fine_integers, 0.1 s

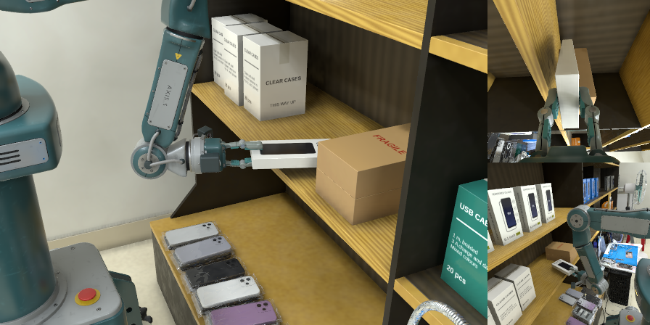R 477 -106 37, 90 -43 0, 0 0 100, 21. Camera 29 -901 488, 42 79 -46, 88 -47 -1
47742,-10591,3674,13874,8737,8706,2123

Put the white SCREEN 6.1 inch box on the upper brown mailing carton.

47871,-11403,7763,13658,9006,9008,1750
